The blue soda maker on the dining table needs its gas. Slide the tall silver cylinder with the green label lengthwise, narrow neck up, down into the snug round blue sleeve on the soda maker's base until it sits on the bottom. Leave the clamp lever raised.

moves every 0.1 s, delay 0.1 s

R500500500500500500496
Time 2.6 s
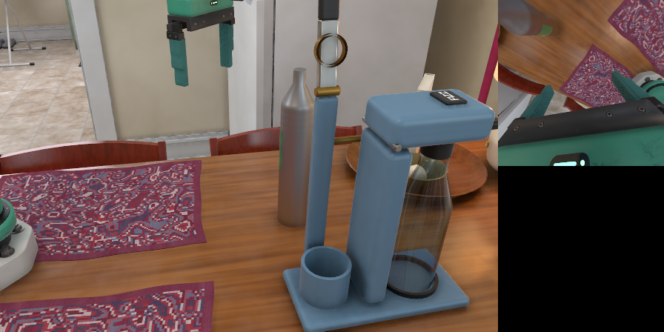C530 R483559431500600500445500416110

R502500500501499498500
R504500500502497495493
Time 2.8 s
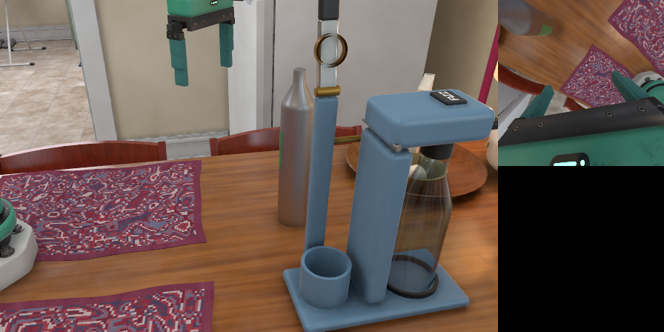C530 R483559431500600500445500416106

R508501500503495490500
R512501500504492485496
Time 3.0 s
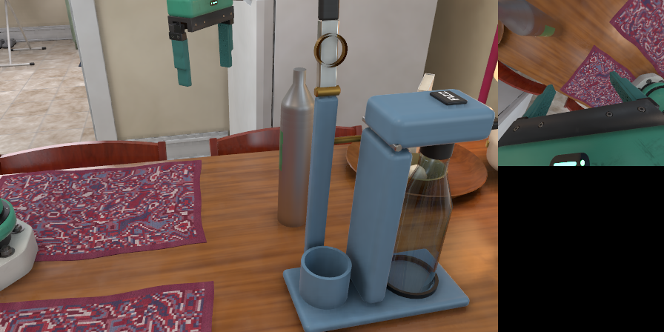C530 R484559431503600501447503415103

R515501500505490481500
R517501500504489479497
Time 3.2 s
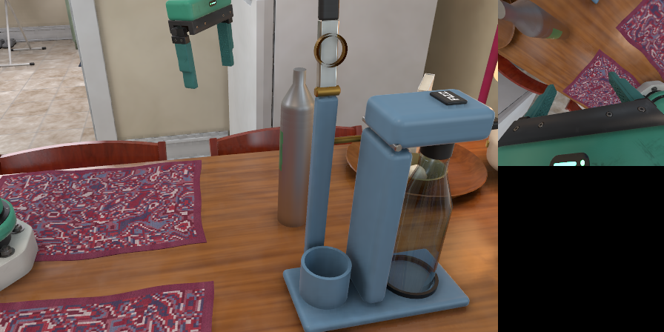C530 R487560431515599505453511412099

R517500500504489479500
R517500500503490478496
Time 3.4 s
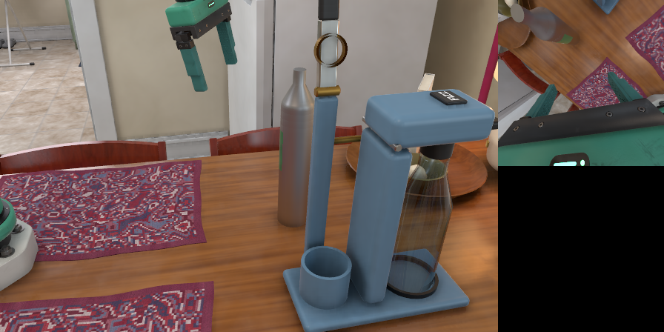C530 R489560431524597507459517411096

R516499500502490478500
R516499500501490478497
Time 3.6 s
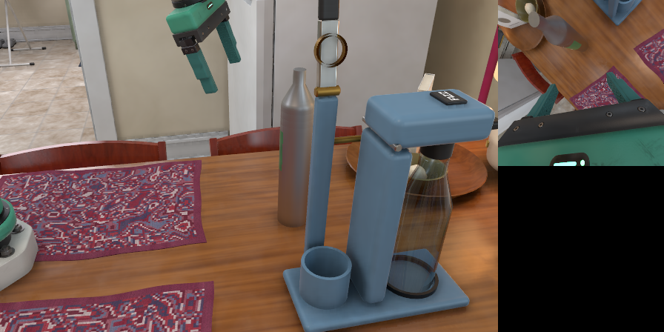C530 R492560431538592512469525408092

R516499500501490478500
R516499500500491477496
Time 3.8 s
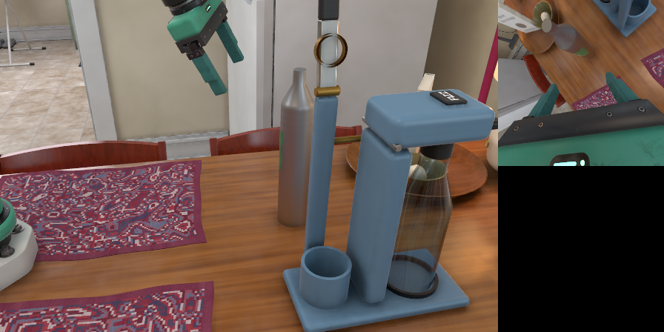C530 R494560431546588514475527407089

R516499500499491477500
R516498499499492477497
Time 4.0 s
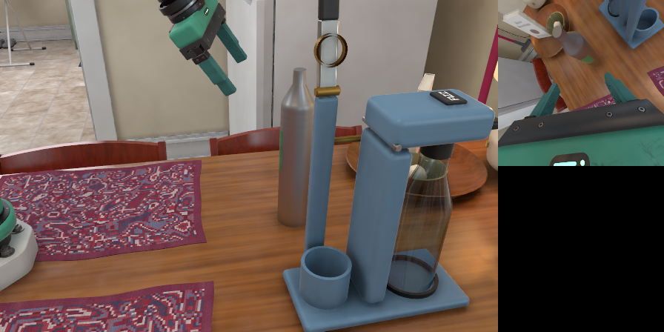C530 R497560431556581516484530406085

R516497499498492477500
R515497499497493477496
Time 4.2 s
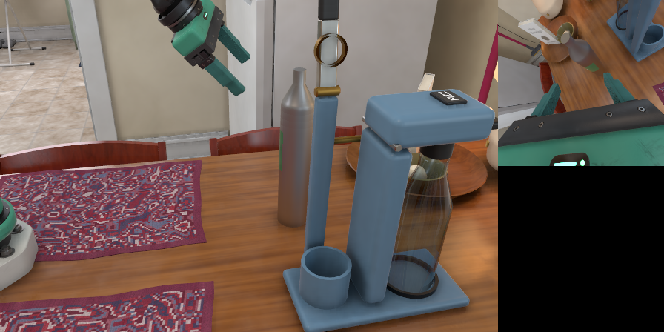C530 R500559431568571519495531405082

R515497499497493477500
R514497499496494477496
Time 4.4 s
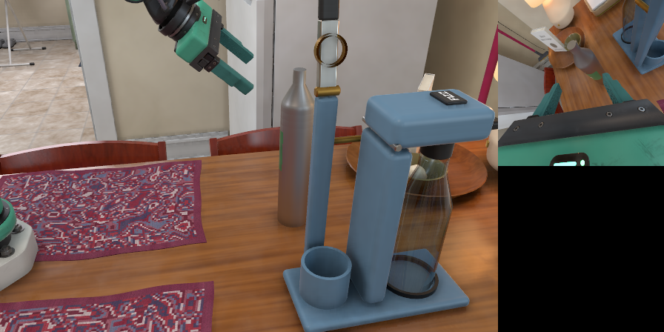C530 R502559431574564521501530404078

R514497499496495476500
R514497499495495476497
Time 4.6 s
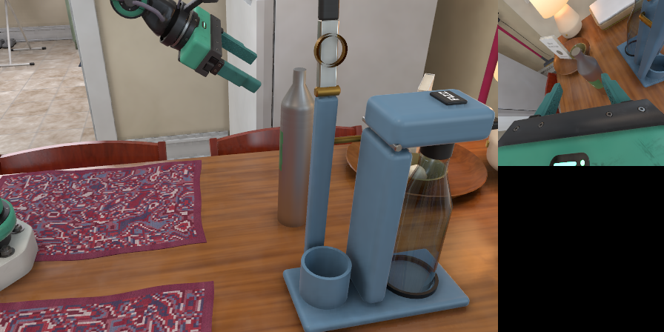C530 R505559431581554522508527404074

R514497499495496476500
R514497499495497477496
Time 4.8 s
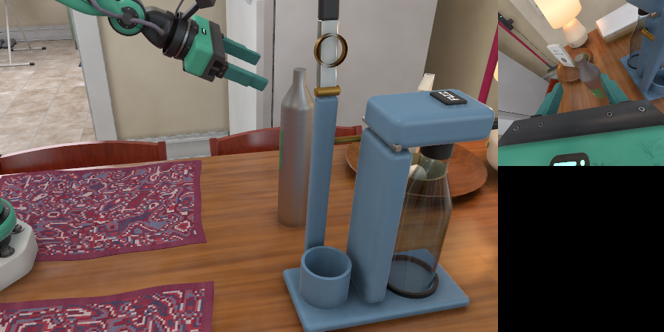C530 R507558431587543523514522404071

R513497499494497477500
R513497498494498477497
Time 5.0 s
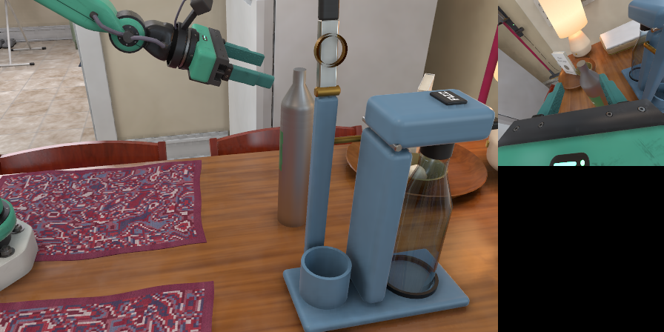C530 R510558431593529524520516403067

R511496498494499477500
R510496498495499479496
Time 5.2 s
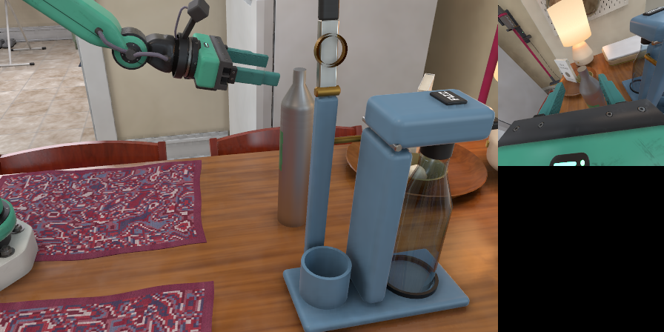C530 R512557431595520524522511403064

R508497499495500482500
R507498499496500487500
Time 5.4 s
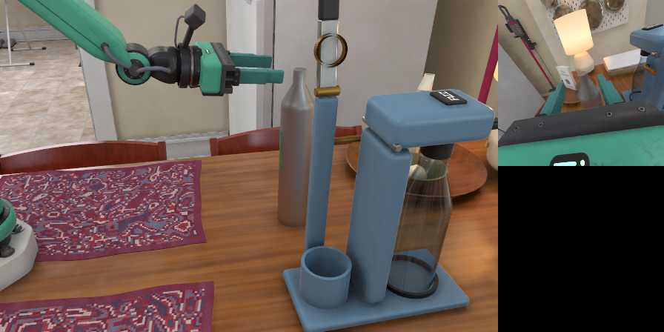C530 R513556430597509524524505403060

R504499499498500492500
R502499500499500496500
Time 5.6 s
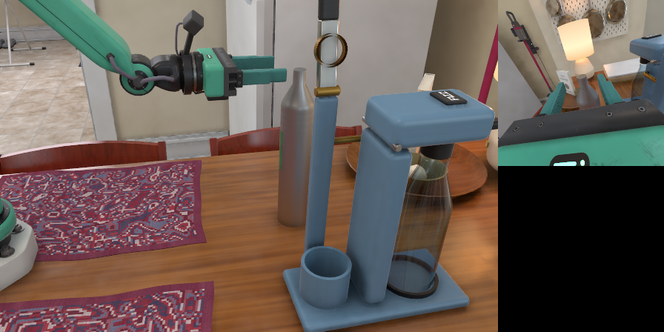C530 R515556430597501524524501403060

hold
hold
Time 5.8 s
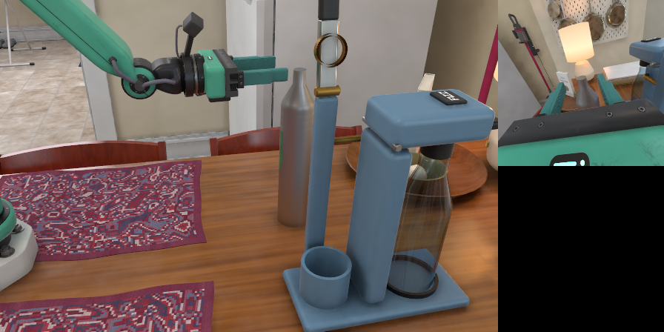C530 R515556430597500524524500403060

R501500500500500500497
R505502501
R510504502500500500487
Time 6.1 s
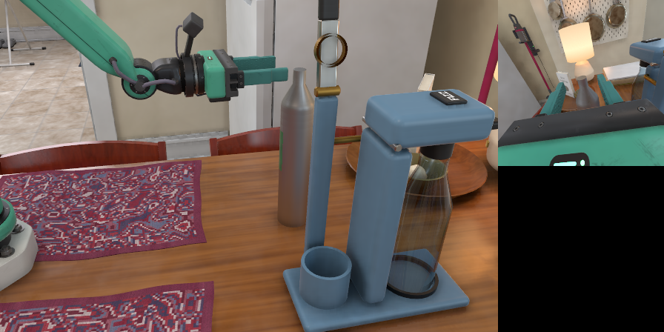C530 R515556430597500524524500403060

R517507504
R522508506500500500493
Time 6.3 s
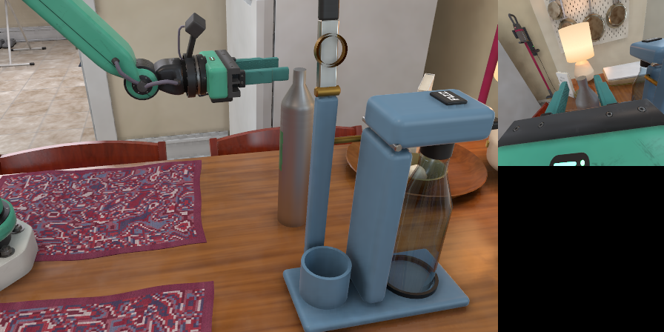C530 R516557431597500524524500403047

R523508506
R521507506
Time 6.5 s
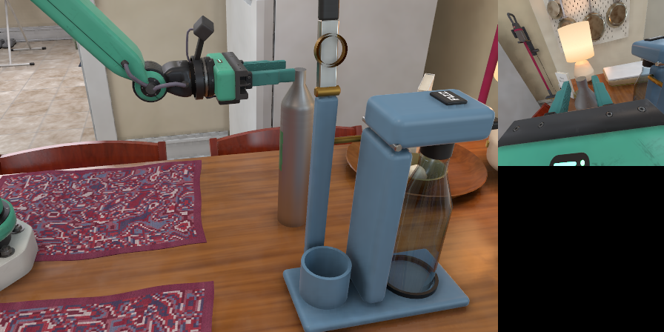C530 R520558431597500524524500403040

R516506504
R511505503
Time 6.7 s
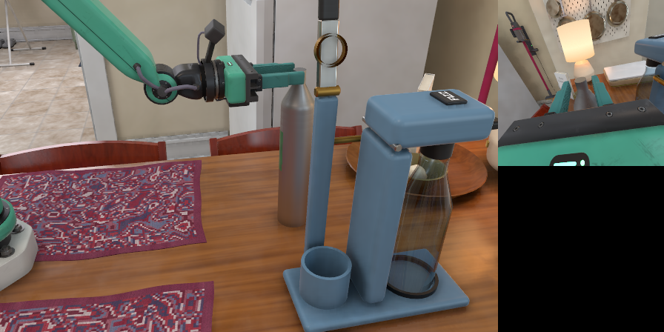C530 R524559433597500524524500403040

hold
R503501501500500500497
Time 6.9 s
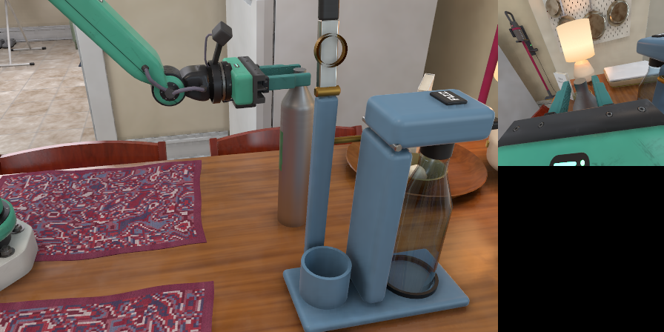C530 R526560433597500524524500403040

R501500500
hold
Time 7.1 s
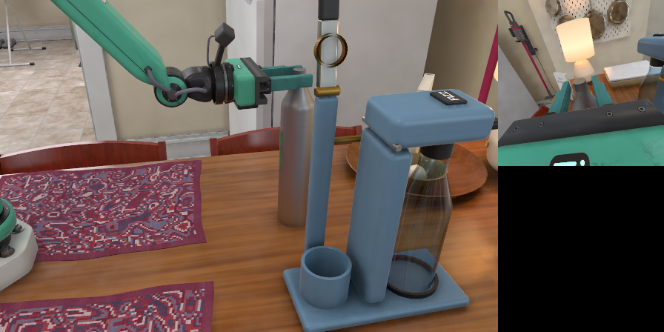C530 R526560433597500524524500403040

R500500500500500500463
hold
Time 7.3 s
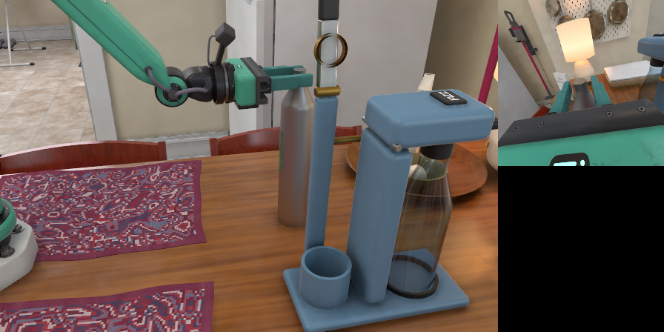C530 R526560433597500524524500403037

hold
hold
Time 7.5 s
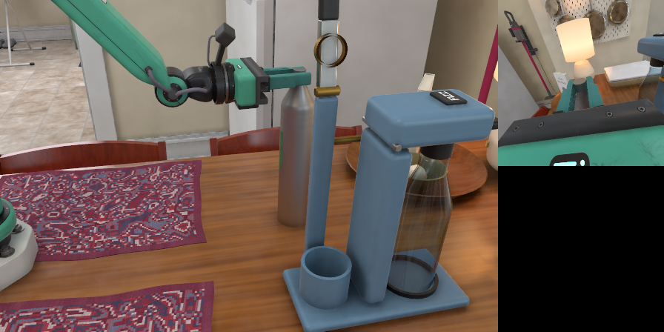C530 R526560433597500524524500403021

hold
R500494500
R499488499
R497476496500501500500
R495462491
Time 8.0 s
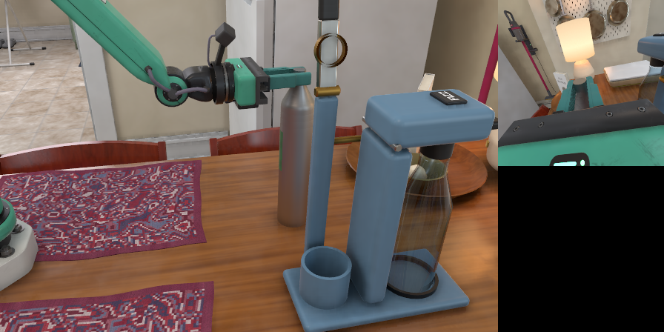C530 R526560433597502524524500403022

R491453482501503498500
R486450471501505498500
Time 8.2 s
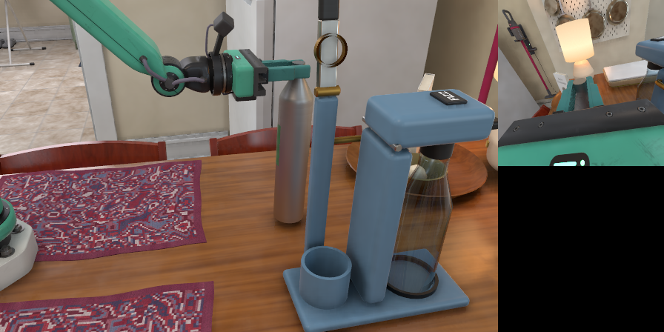C530 R525555432597502523523500403022

R481454460501507498500
R479460451500509498500
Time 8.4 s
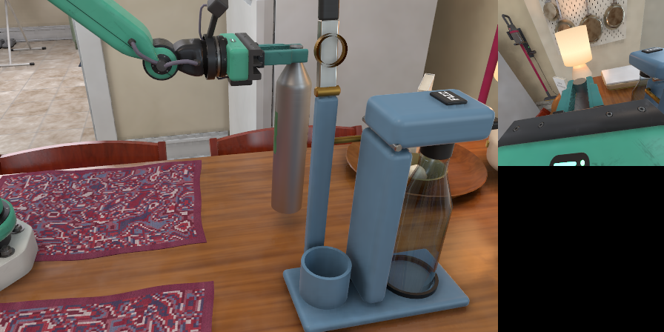C530 R523548428598502521521500402022

R478469444500511498500
R479475439500512498500
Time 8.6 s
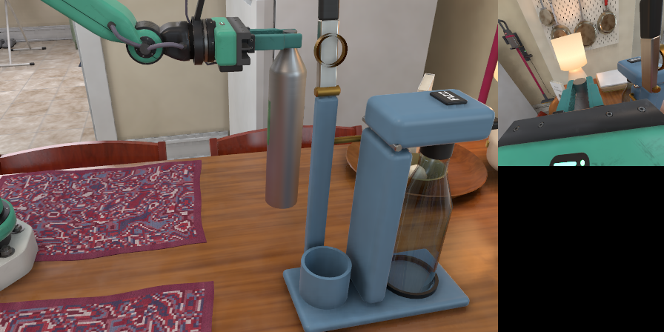C530 R519540418599502515515500401022

R483480436501514498500
R488484433501515498500
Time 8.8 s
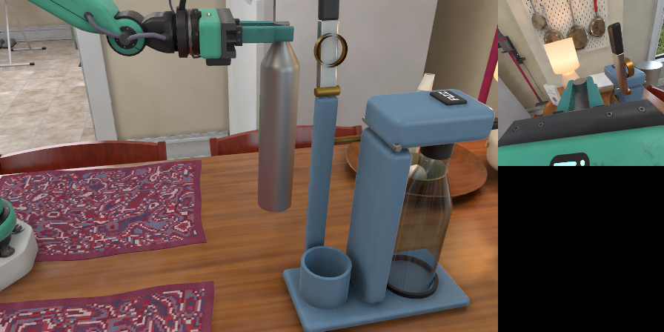C530 R515536408600502507507499400022

R495487432501515498500
R502490432500515498500
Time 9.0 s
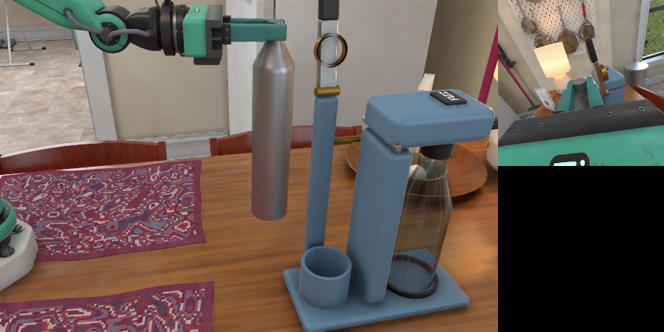C530 R513534400600502501501500400021

R511493438500513499500
R520495447500511499500
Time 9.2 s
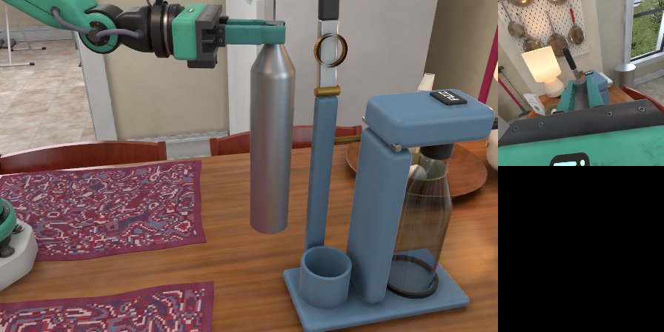C530 R513533389600501493493500400021

R530497462
R537499477
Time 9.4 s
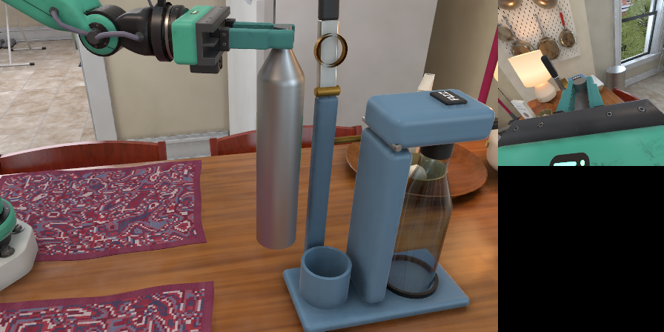C530 R516532380599501486486499401021

R540503492
R538507503501498500500
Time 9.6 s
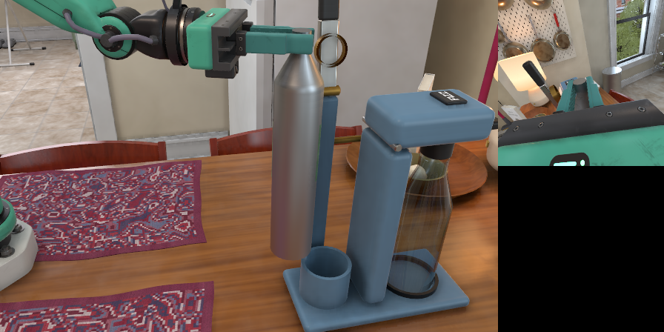C530 R521532375599501483483499401021

R530511508
R522514509500498500500
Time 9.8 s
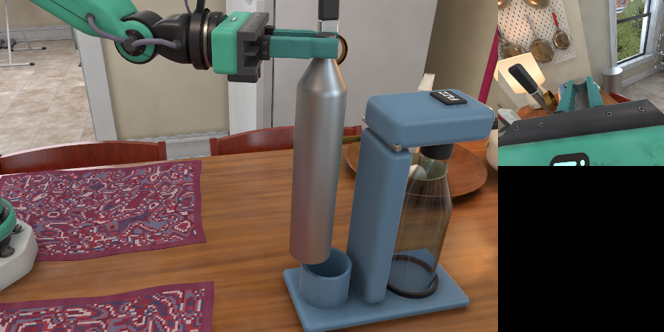C530 R528533375599501484484500401021

R513514506
R507511504
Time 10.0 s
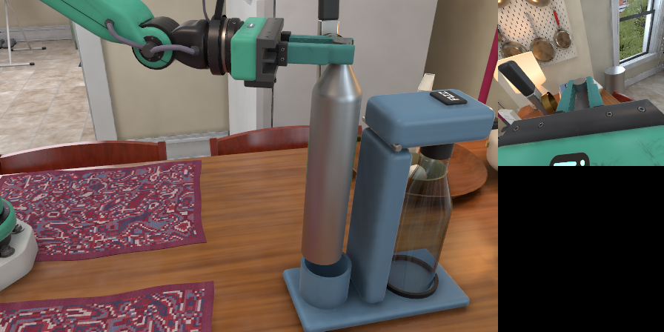C530 R532536376599501485485500401021

hold
hold
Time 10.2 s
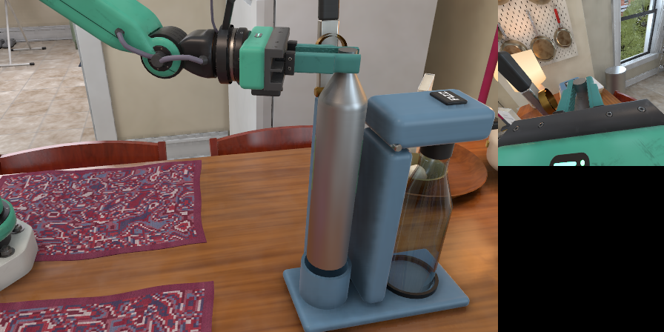C530 R534538377599501486486500401021

R500499501500500499500
hold
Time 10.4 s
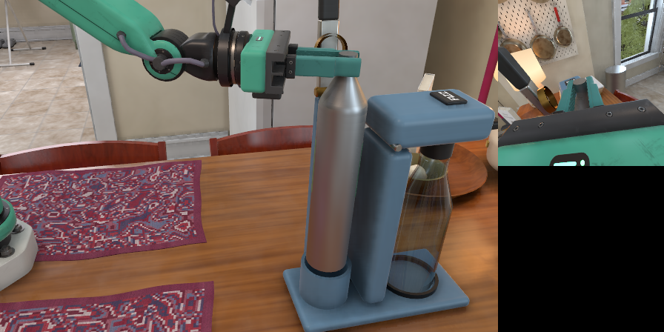C530 R534539377599501486486500401021

hold
hold
